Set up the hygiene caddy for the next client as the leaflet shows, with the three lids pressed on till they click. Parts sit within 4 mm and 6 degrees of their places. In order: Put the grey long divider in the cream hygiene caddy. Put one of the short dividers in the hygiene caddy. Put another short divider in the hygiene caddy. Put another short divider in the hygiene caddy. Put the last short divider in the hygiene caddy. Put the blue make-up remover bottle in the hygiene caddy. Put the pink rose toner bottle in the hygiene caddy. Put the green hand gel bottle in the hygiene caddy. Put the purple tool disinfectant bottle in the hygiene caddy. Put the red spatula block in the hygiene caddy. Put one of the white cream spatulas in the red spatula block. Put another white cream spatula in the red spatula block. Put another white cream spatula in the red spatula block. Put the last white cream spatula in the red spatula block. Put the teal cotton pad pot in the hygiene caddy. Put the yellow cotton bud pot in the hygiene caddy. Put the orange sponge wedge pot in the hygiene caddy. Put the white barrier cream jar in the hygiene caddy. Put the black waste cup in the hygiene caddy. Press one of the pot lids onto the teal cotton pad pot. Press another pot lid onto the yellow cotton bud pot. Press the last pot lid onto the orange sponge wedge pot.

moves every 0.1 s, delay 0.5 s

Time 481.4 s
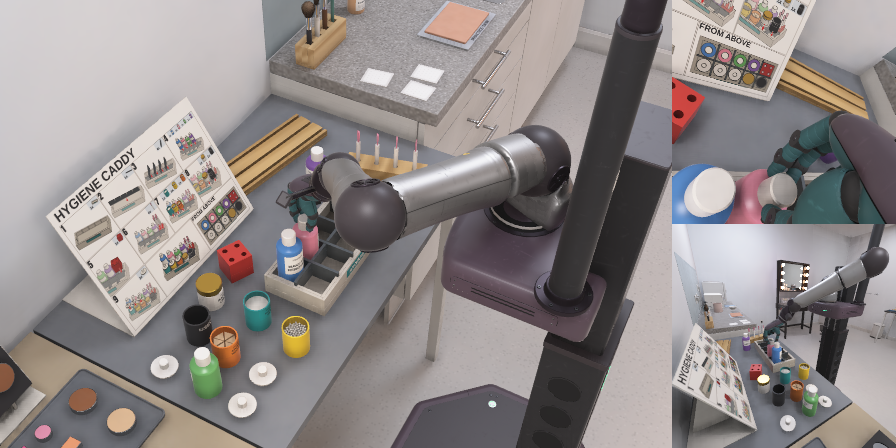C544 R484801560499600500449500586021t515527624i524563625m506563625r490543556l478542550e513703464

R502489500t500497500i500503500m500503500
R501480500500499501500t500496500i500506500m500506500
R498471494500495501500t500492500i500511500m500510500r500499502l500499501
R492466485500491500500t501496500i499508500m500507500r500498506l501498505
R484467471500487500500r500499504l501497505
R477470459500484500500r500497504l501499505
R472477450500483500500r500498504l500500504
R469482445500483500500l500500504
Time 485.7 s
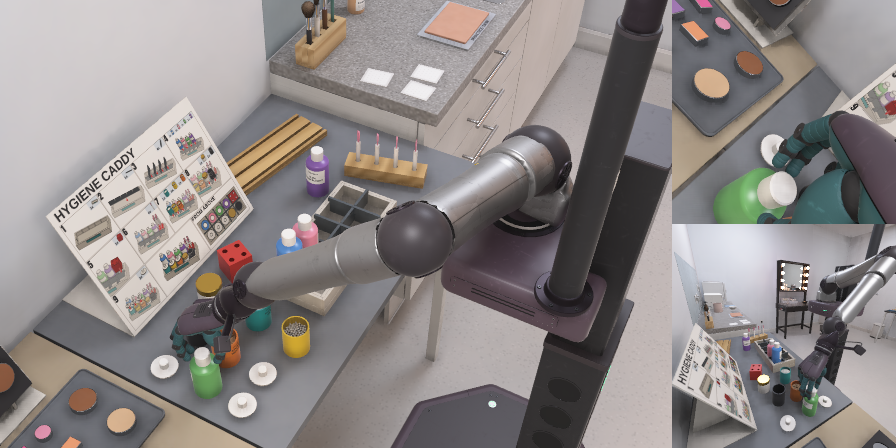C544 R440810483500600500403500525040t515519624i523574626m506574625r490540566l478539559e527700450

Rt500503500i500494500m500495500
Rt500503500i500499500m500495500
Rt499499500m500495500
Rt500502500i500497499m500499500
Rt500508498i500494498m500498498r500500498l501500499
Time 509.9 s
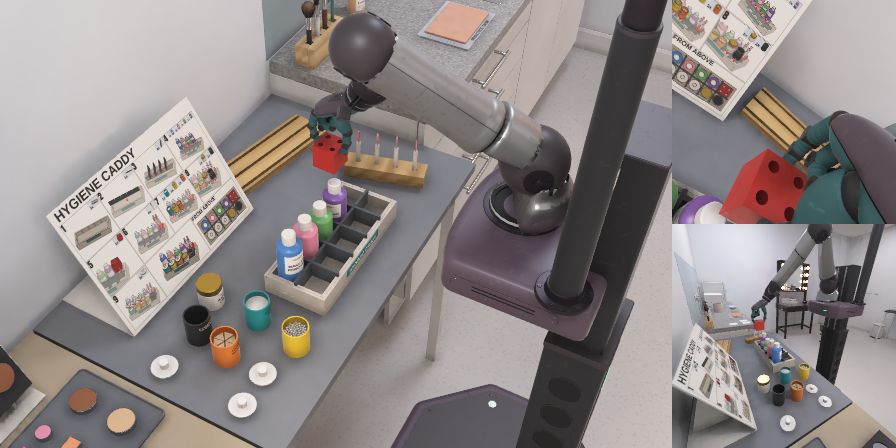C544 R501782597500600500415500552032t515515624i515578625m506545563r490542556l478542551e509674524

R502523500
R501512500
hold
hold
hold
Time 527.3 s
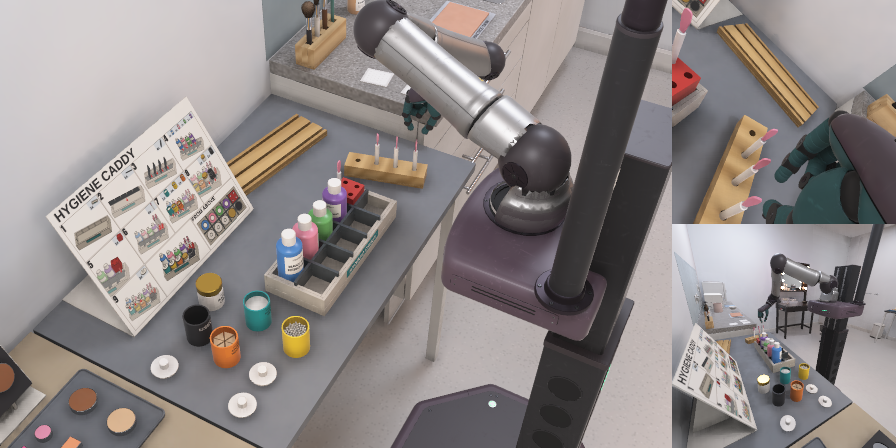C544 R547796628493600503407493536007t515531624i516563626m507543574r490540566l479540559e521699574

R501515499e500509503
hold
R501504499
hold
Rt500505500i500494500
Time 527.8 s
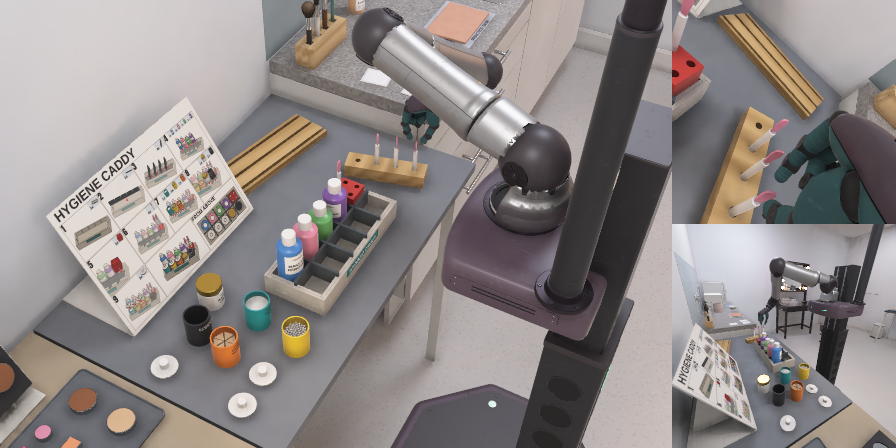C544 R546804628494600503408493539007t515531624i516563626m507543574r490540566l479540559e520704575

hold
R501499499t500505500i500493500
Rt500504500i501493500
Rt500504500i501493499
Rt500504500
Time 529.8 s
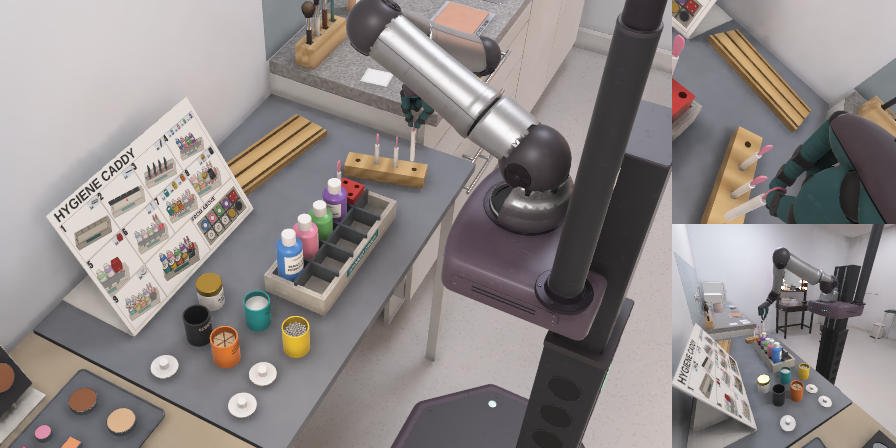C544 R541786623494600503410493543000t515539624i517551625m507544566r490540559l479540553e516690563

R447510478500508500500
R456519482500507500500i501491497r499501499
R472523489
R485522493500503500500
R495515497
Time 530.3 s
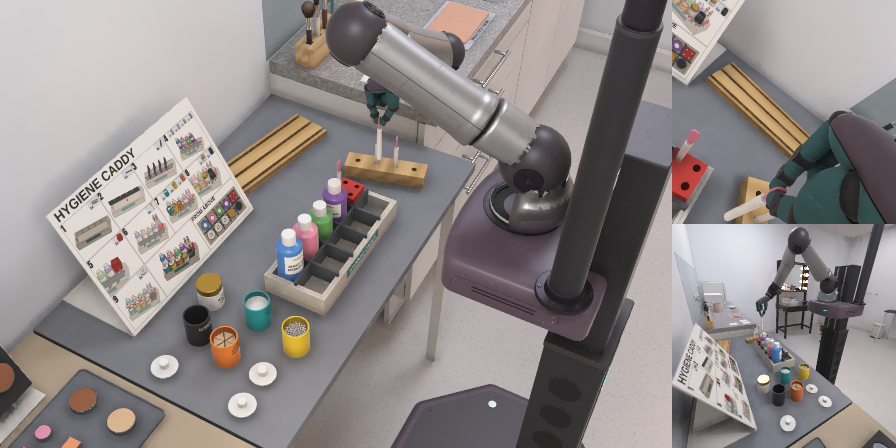C544 R521777611494600504415493552000t515539624i517551625m507544563r490541557l478542551e510680540

hold
hold
hold
hold
hold
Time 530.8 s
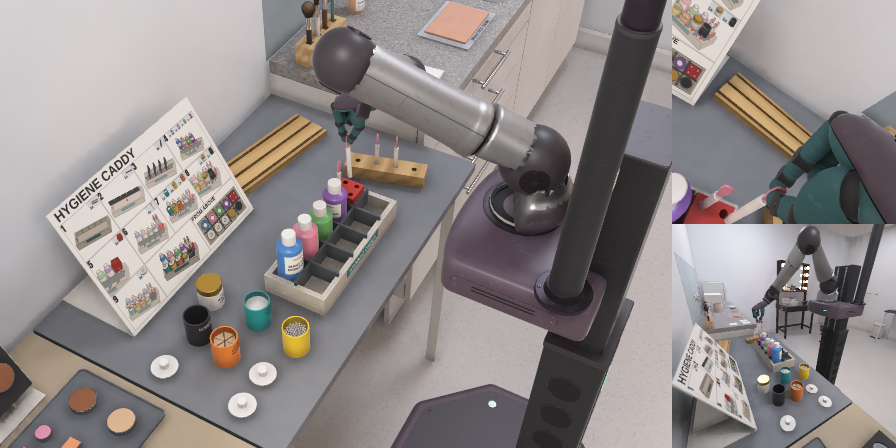C544 R506785605495600504419494559000t515539624i517551626m507545562r490542556l478542551e505682526

hold
R501500501
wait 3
R501499501500500501500
R501500501501500504500
R501501501502500506500
R502503501502500506500
R502505501
R501506501
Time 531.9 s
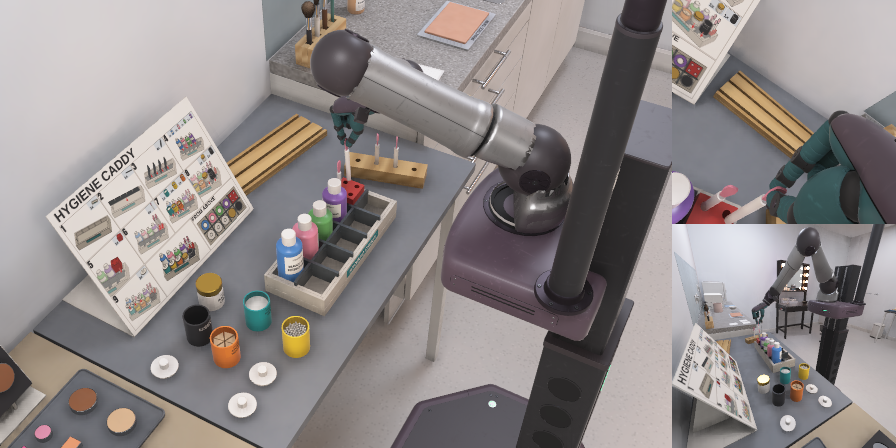C544 R506786605495600504419493559000t515539624i517551626m507545562r490542556l478542551e504683526

R501507500t503509497r500501500
R501506500
R501506500
R501506500
R501507500
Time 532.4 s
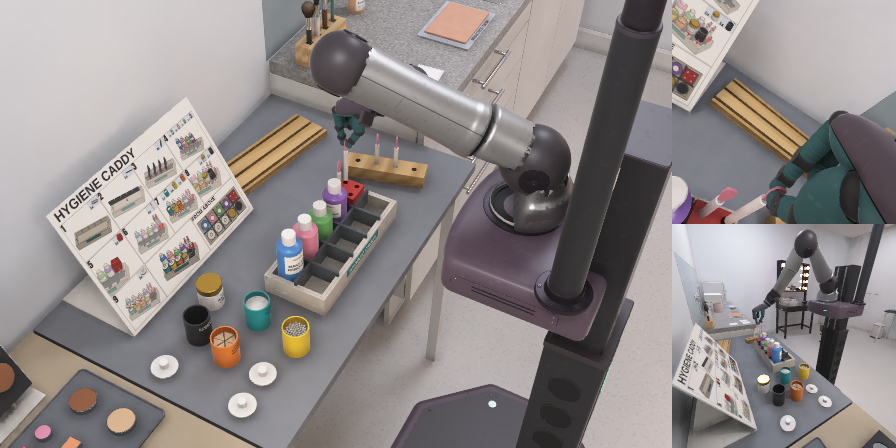C544 R506788605489599506420487559000t515539624i517551626m507545562r490542556l478542551e503686529

R501507500
R501507500
R501506500
R501506500
R501506500
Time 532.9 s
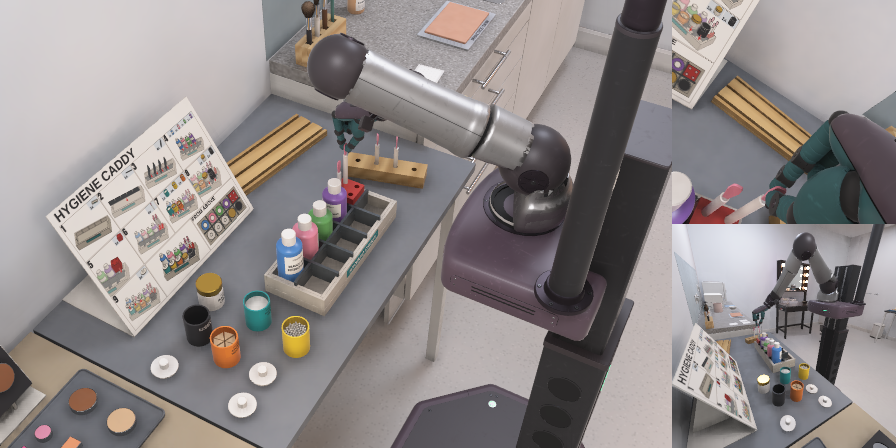C544 R506790605489599506420487559000t516539624i517551626m507545562r490543556l478542551e503687530

R501507500
R501507500
R501507500
R501506500
R501506500t501509497i502490496
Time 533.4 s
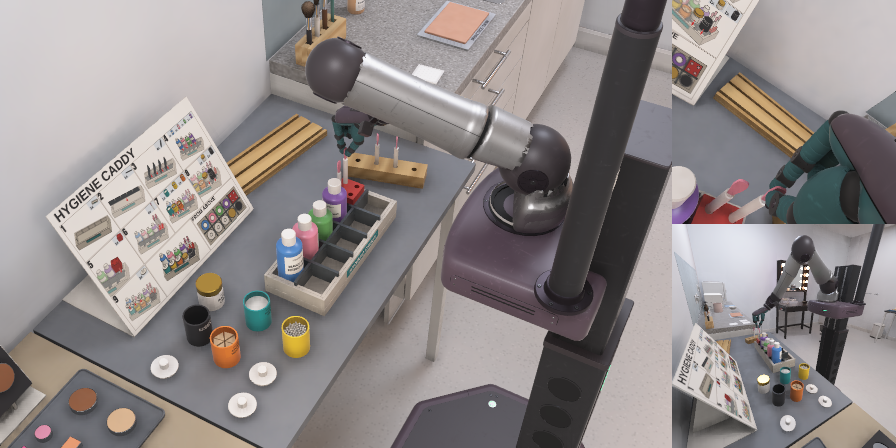C544 R506793606489599506420487559000t516539624i517551626m507545562r490543556l478542551e502690531

hold
hold
hold
Rt501507498i501493498
R501499500t500502499i500498499
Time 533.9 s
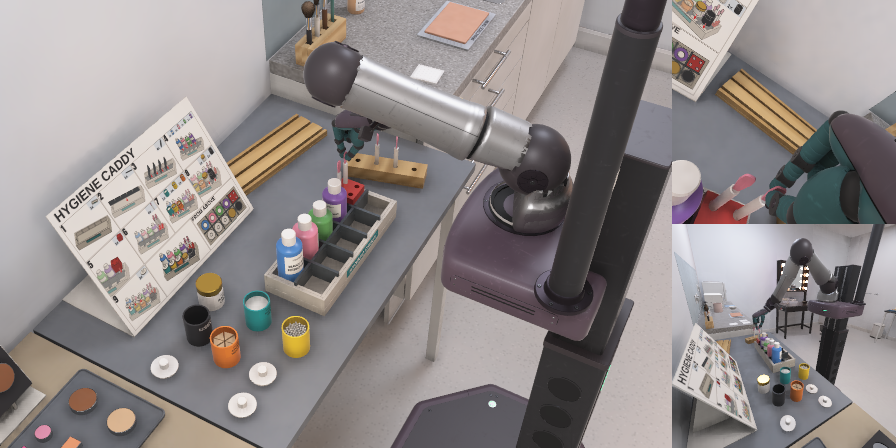C544 R506796606489599506420487559000t516539624i517551625m507545562r490543556l478542551e501693532

Rt500499500i500501500
R501497500i500500499
R502490500t501499500i500504500
R503482500t500498499i499506500
R507473504500496500500t500494500i498514500m500499504r500498502l500499501e507483499
R513468510500492499500t500494500i498513499m500499506r500499504l501498505
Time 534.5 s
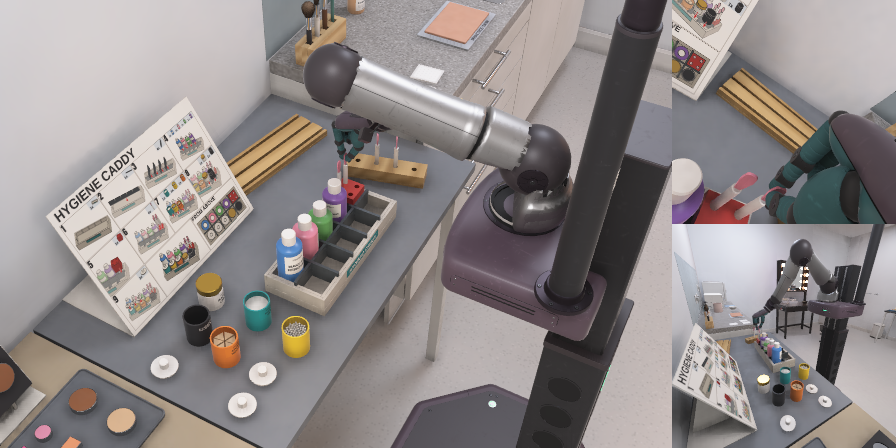C544 R506797606489599506420487559000t515536624i517550625m507545562r490543556l478542551e501693532

R525469520500488498500t500498501i499508500m500499508r500499503l500499503
R536473529499485498500i500502500r500499506l501498503
R545484536499483498500t500501500m499501504l501498503
R549495540499482498500i500499500m499500502r500500504e519516565
R548509540499482498500m500500502r500500502e520527567
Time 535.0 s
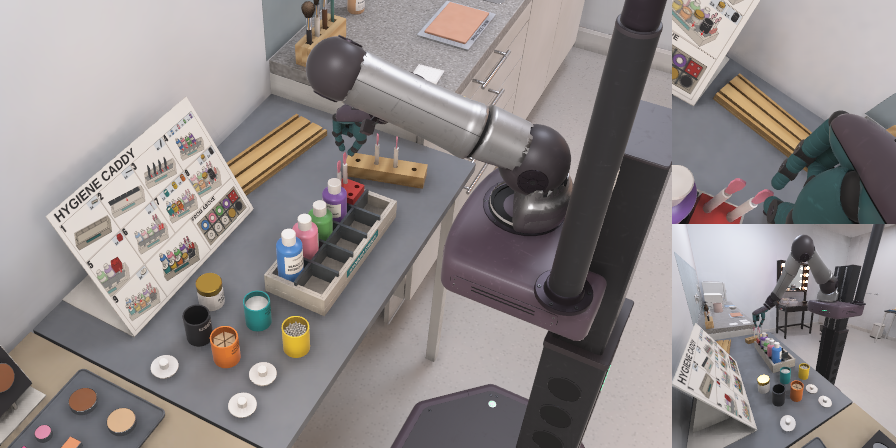C544 R507789607489599506418488556007t515531624i516561625m507544566r490541558l478541553e503688532

R545519538500482498500m500500502r500500502l500500501e522534564
R537526532500484498500
R530529525500486499500l500501501
R519526516500490499500
R511522508l500501501
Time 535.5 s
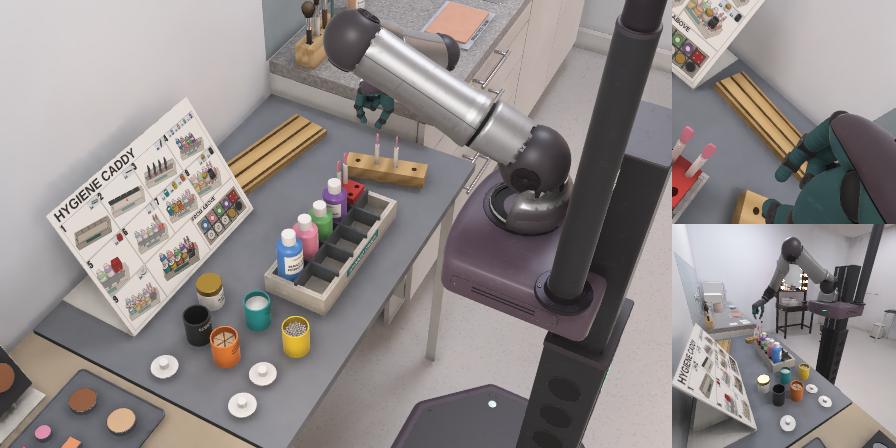C544 R524783621491600503407491535007t515531624i516563625m506543573r490540565l479538558e510690554

R504514502
R502506500501499500500
hold
hold
hold
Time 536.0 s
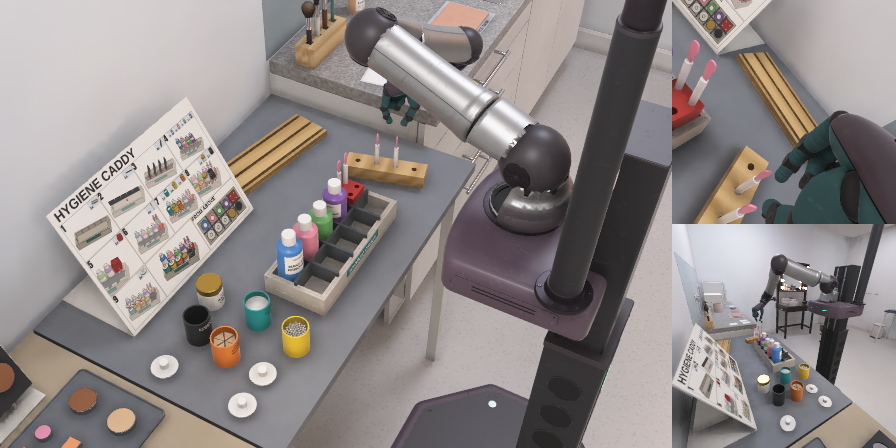C544 R536794631493600501402493517007t515531624i516563625m506544574r490540566l478539559e518702571

hold
hold
R500499498
hold
hold
R500500499
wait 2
R500509499500498500500
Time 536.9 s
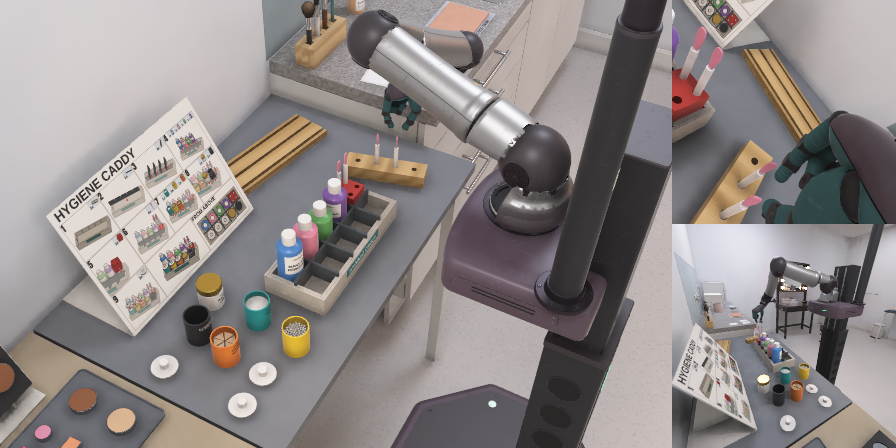C544 R536796631493600501402493516007t515531624i516563625m506544574r490540566l478539559e518703572

R500517499500497500500e500516505
R500523499
R501522500
R501519500
R501515499500500500500
R501509499
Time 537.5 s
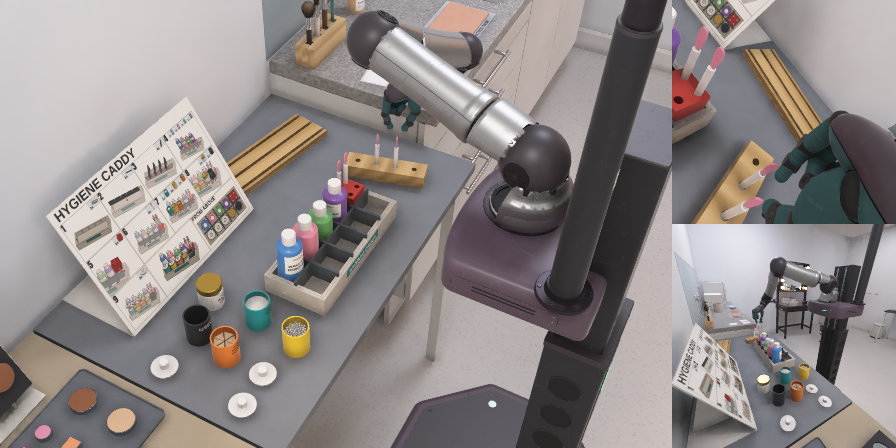C544 R536799631493600501401493514007t515531624i516563625m506544574r490540566l478539559e518705573

hold
hold
Rt500505500i500496500
hold
Ri500496500
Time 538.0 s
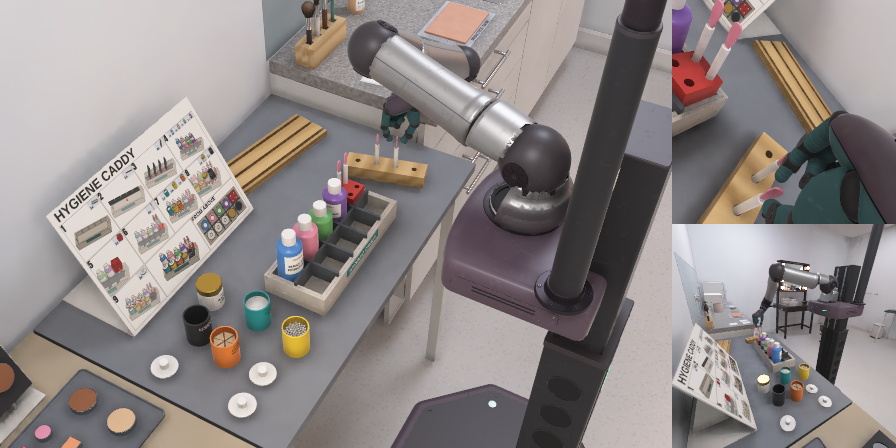C544 R536806631493600501401493513007t515531624i516563625m506544574r490540566l478539559e519710575

Rt499504500i500496500
Rt499504500i500496500
Rt500504500i501495500
Rt500505500i500495500
Ri500495500
Rt501503498i501496498
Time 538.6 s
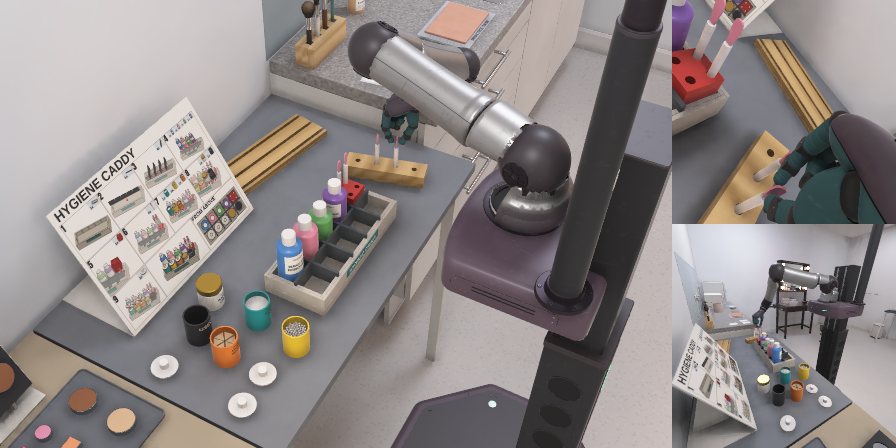C544 R536807631493600501401493513001t515535624i516559625m506544574r490540566l478539559e519710575

Rt501507497i501492497m500500497r500500497l501500498
R500499499t502510496i502491496
R500494499t501510497m500500497r500500497l501500497
R501487499m500500497r500500497
R501482499m500500497r500500497l501500498
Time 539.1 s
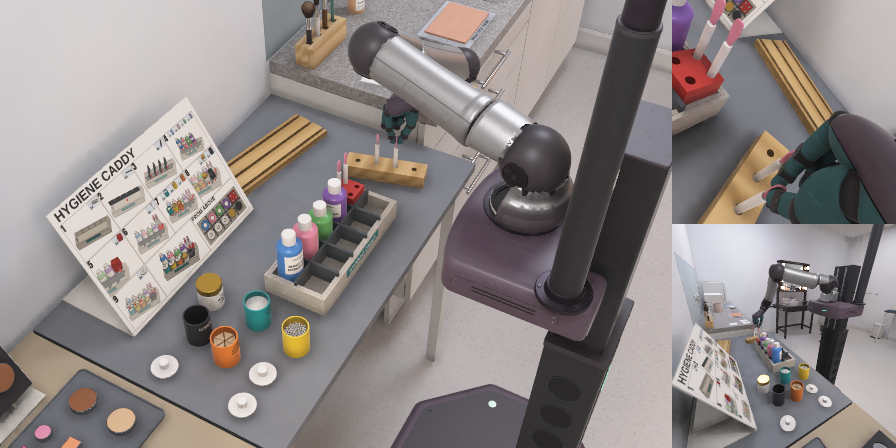C544 R536806631493600501401493513000t515540625i516554626m506544574r490540566l478539559e519710575

R501479499m500500497r500500497l500500498e498489495
R500475499e497487493
R499469497500502500500m500500497r500501497l500500498e495482489
R494460490500506500500e491472479
R488455480500510500500m500500497r500501498l500501498e485464466
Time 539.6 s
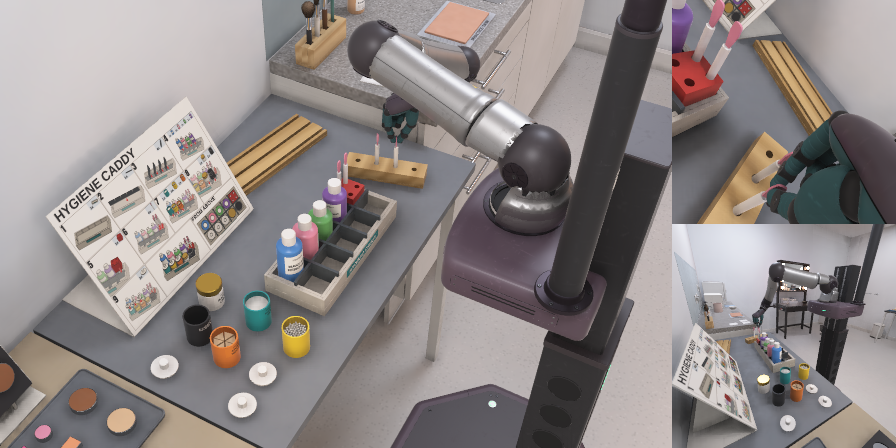C544 R536804631493600501401493513000t515541624i517553625m506544570r490540562l479539556e519708574

R481456467500514500500e479460450
R475461456500517500500m500501498r500501498
R469469449500518500500
R465475447500518500500r499501499l500501499e482464421
R462486448499517500500e485474420
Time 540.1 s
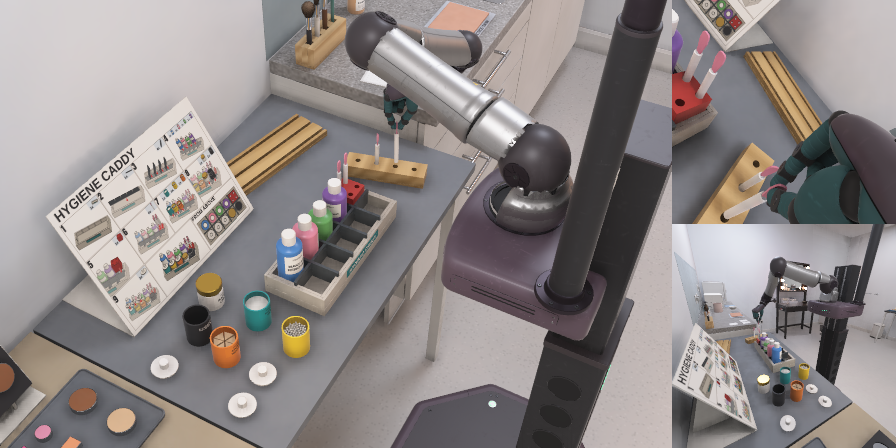C544 R535792629493600501402493517000t515541624i517554625m506544565r490541558l479540553e516699568

R462497451499517500500e488484422
R465511458500516500500
R471520466500514500500
R481523477500510500500
R490522487500506500500
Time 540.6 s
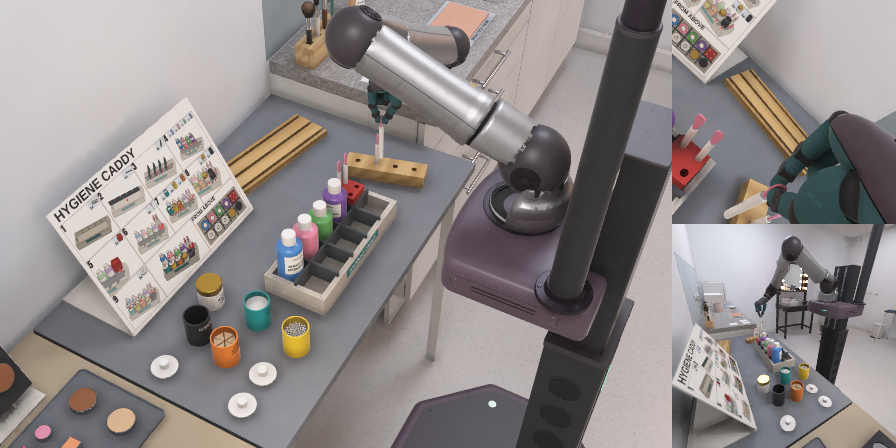C544 R522778611494600503409493540000t515541624i517554625m506545563r490542556l478541551e507683538

R497515495500503500500
hold
R501502500
hold
hold
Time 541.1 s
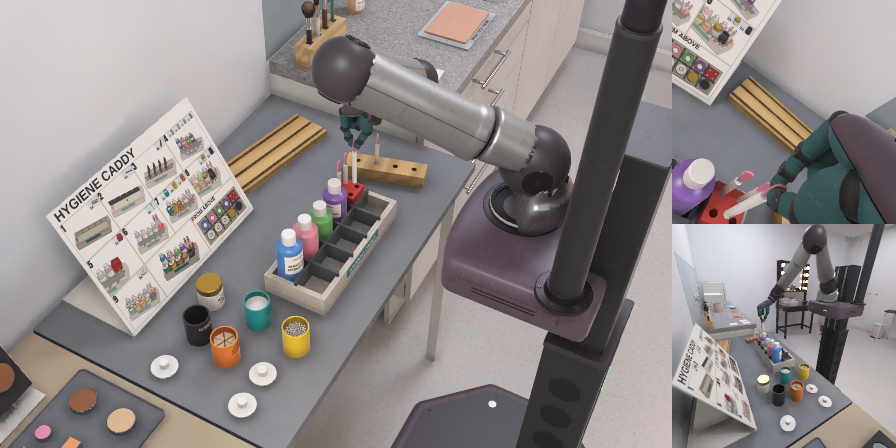C544 R509783596494600504419493558000t515541624i517554625m506545563r490542556l478541551e503683518

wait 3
R501499501
hold
hold
R502501501501500501500
R503502500502500501500
R504504500503500501500
R503505500
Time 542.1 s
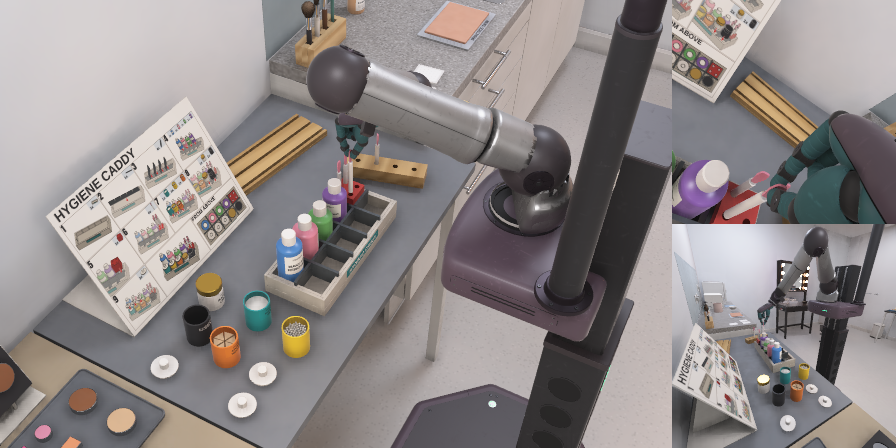C544 R509786595494600504420493559000t515541624i517554625m506545563r490542556l478541551e503685518

R502506500
R501507500
R501507500t502509497r500501500
R501506500
R501506500
R501506500
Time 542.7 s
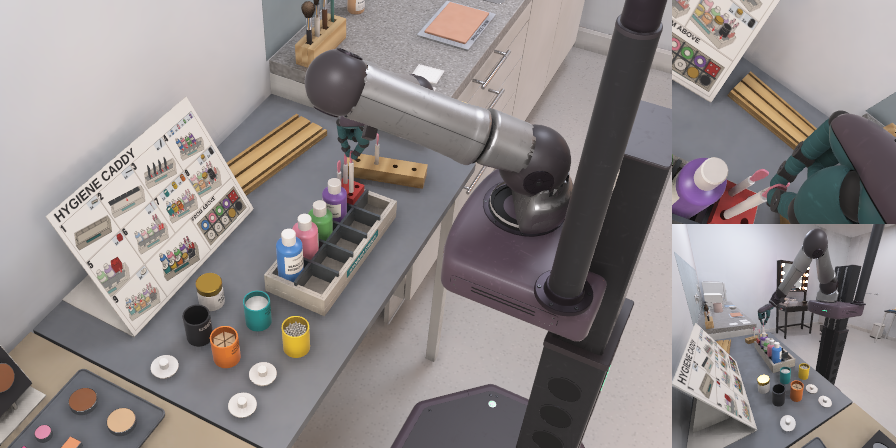C544 R509787595494600507420491559000t515541624i517554625m506545563r490542556l478541551e502687518

R501506500
R501506500
R501506500
R501506500
R501506501
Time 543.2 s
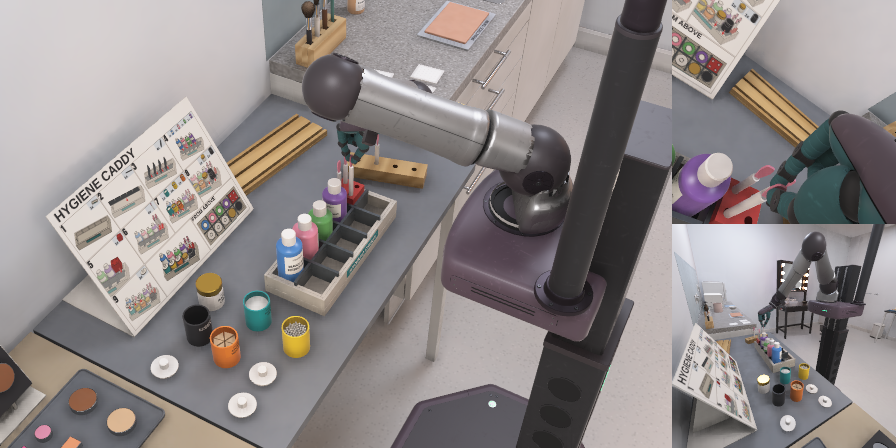C544 R509790595493600507420491559000t515541624i517554625m506545563r490543556l478541551e500690519

R501506500
R501507500
R501507500
R502506501
R502506501
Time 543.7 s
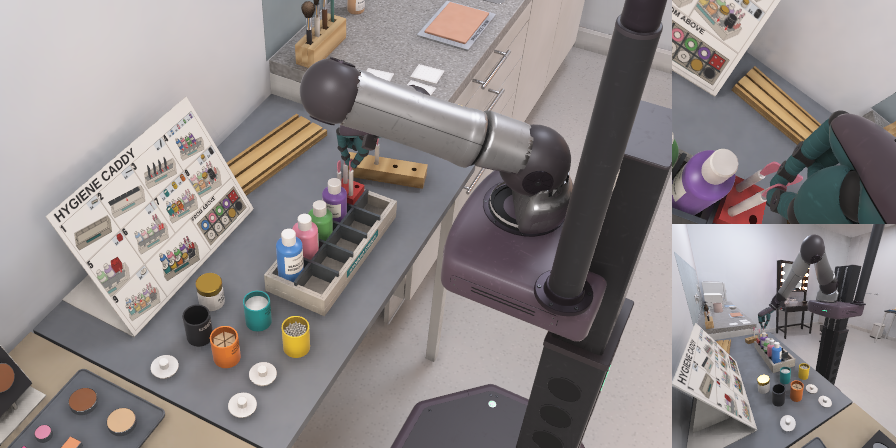C544 R509793595493600507420491559000t515541624i517554625m506545563r490543556l478541551e500692520

R502505500
R501503500
hold
hold
R501500500t501505498i500495498
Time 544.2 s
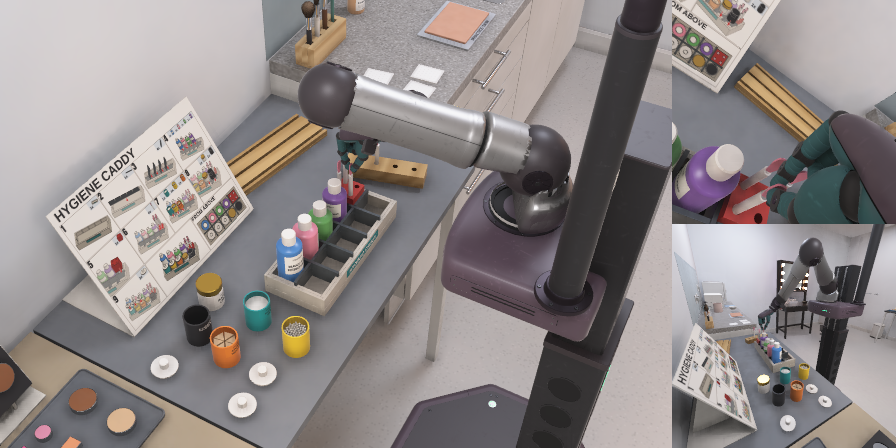C544 R509796595493600507420491559000t515541624i517554625m506545563r490543556l478541551e499694521

R501499500t500499500i500499500
Rt500498500i500502500
R501497500t500496500i500504500
R502489500t500494500i499506500m500500502r500499502l500499501
R502480502500498501500m500501504r500498504l500499504
R505470509500493500500m500500505r500499503l500499503
R508465519499487500500t500497500i499503500m500499507r500499506l501499505
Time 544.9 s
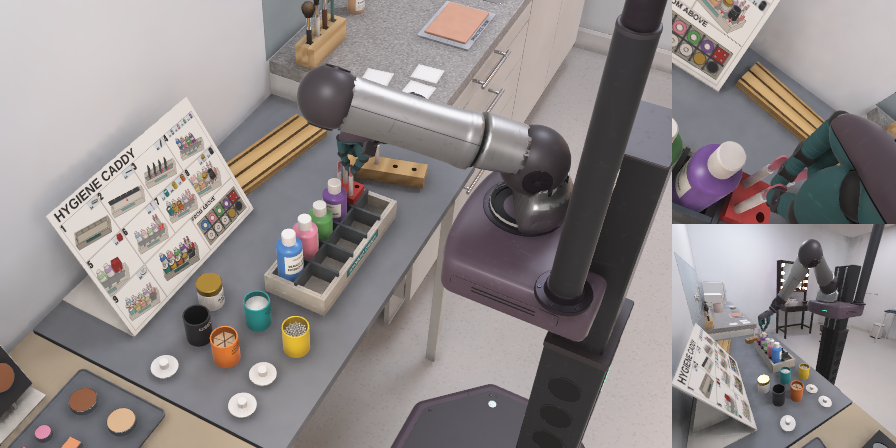C544 R509797595493600507420491559000t515540624i517554626m506545563r490543556l478541551e499695521

R514465534499482500500t500497500m500498505l501500503
R519470546499479500500m500499504r500499505l500500503e512497558
R524481556499477500500m500500502r500500502l500500502e513510571
R527494559499476499500m500500502r500500502e517521577
R527509557499476499500r500500501e521530578
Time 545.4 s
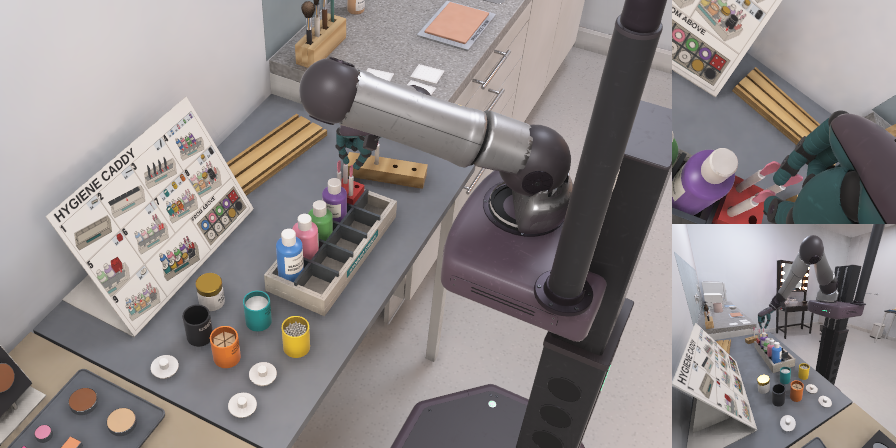C544 R510790597493600507417491555004t515533624i516561626m506545568r490541560l478540554e501689523

R525520552499477499500e524535572
R521529544499478500500l501499501e524537562
R516533535499480500500e523539552
R511531523500485500500
R506525513500490500500
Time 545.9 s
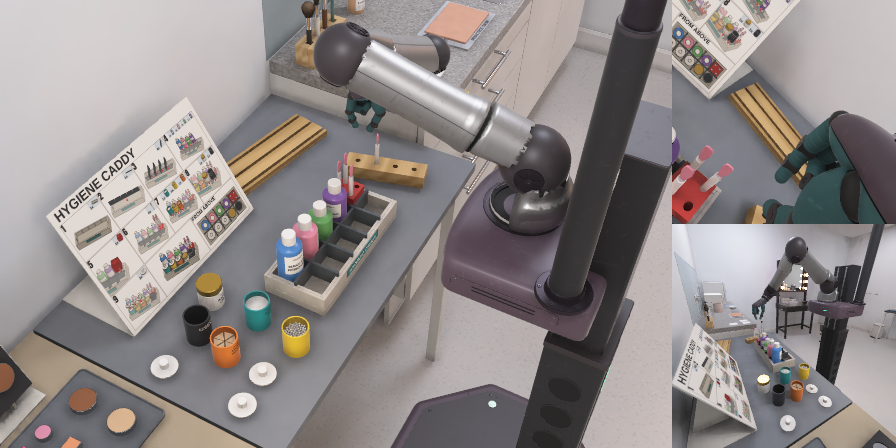C544 R517781617493600503404492527007t515531624i515563626m506543574r490540566l478540559e507693550

R503515505
hold
hold
hold
hold
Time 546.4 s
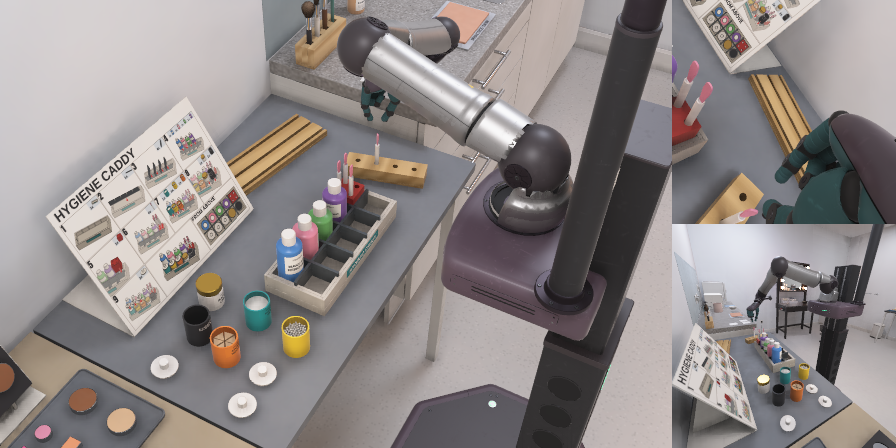C544 R525793633493600499400493498007t515531624i515563626m506543574r490540566l479539560e516707571

hold
hold
R500499499
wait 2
R499508498501494500500
R499517498501489500500
R499523498500489500500
R500523500e503520507
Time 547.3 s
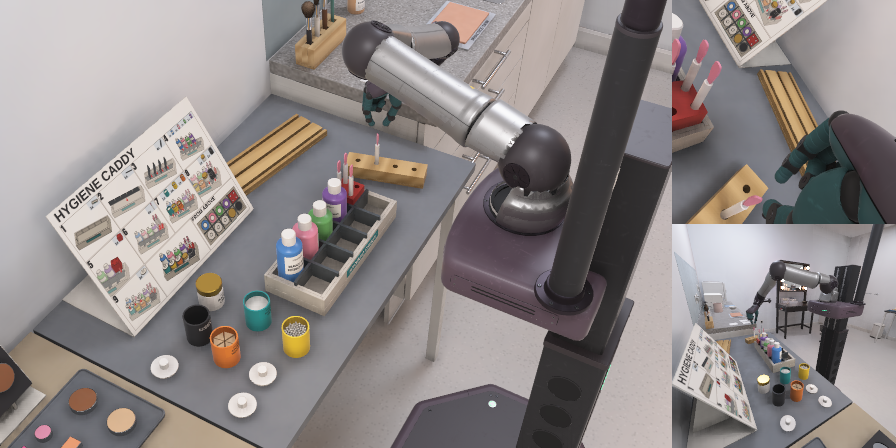C544 R525796634493600499400493496007t515531624i515563626m506543574r490540566l479539560e516708572

R501519499
R501514499
R501508499
hold
hold
Rt500504500i501495500
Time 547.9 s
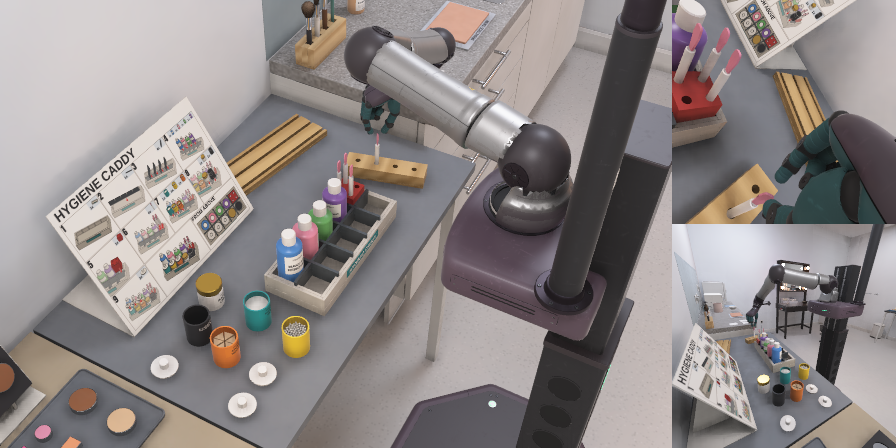C544 R524803634493600499401493485007t515531624i515563626m506543574r490540566l479539560e517713574

hold
Rt500504500i501494500
Rt500504500i500494500
Rt500504500i500494500
Rt500504500i501495499
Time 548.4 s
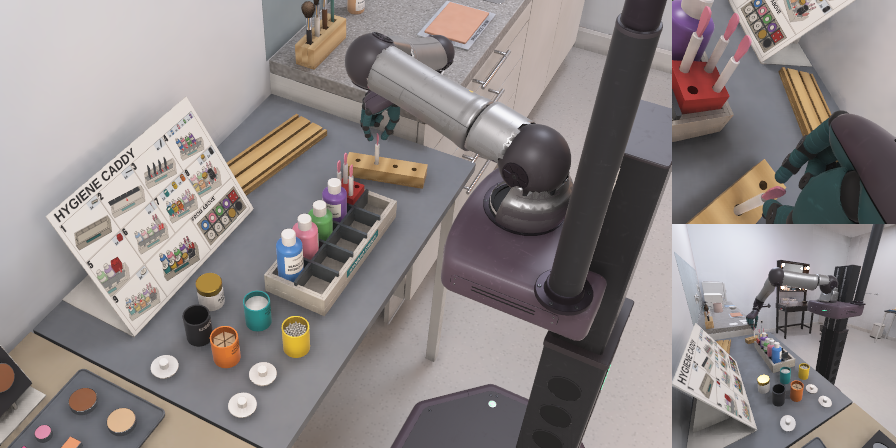C544 R525806634493600499401493485007t515531624i515562626m506543574r490540566l479539560e518716575

Rt500504500
R501493499t500502499i500497499
R501487499t501505498i501492498m500500499r500500498l500501499
R500481499t501509497i502488496m500500497r500500497l501500497
R500478499t501509497r500500497l501500497
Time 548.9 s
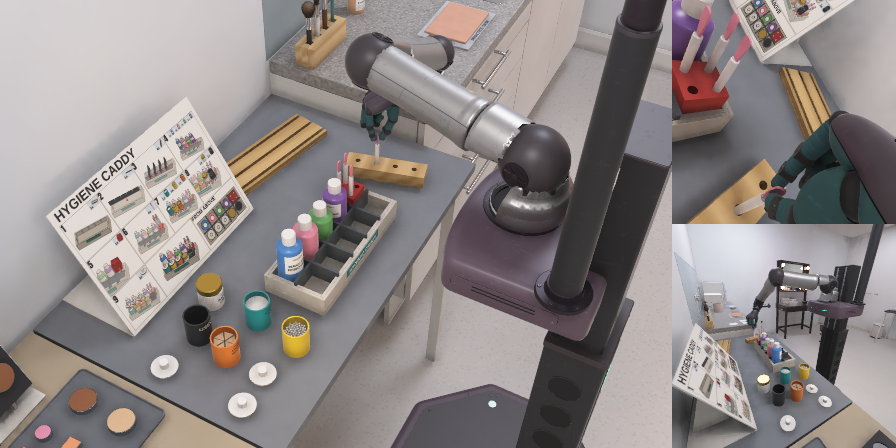C544 R525806634493600499401493485000t515537624i516553626m506543574r490540566l479539560e518716575

R500473498500502500500t501510496m500500497r500500497l501500497
R500466495500505500500m500500497r500500497e494478488
R499458487500512500500t501510497m500500497r500500497l500500498e488470477
R498453478500518500500m500500497r500500497l500500498e484462466
R496453468500522500500e481457455
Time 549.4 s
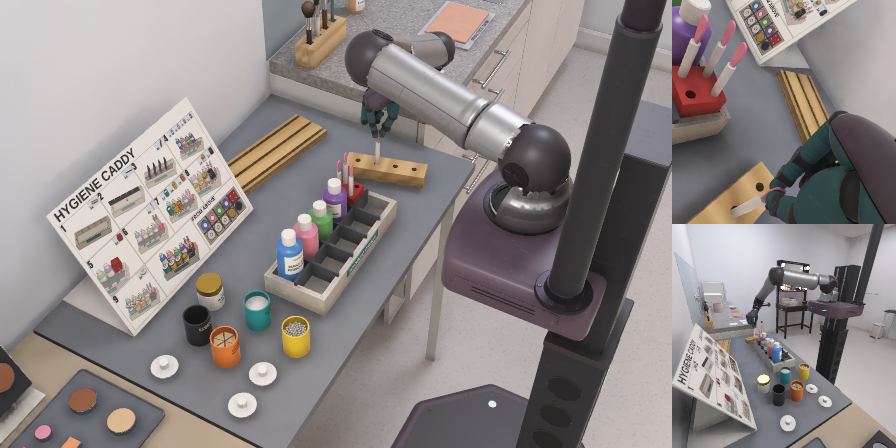C544 R524802634493600499401493485000t515538624i517551625m506543572r490540564l479539558e517712574

R494457461500524500500m500500497r500501497l500501498e481457446
R490466454500524500500e480462438
R487477451500525500500m500500497l500501498e482467432
R483490453500524500500e484477433
R482503458499524500500m500501498r500501499l500501499e486486436
